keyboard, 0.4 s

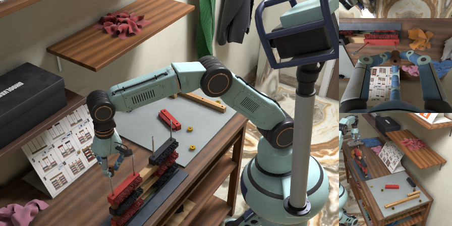R -201 969 956, 1 100 -1, -91 0 -42, 22, tips 0 -19 146, 17 9 146, -16 9 147. Base. Camera 1289, 0 61 79, 100 1 0

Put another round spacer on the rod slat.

> f10 w1 x15
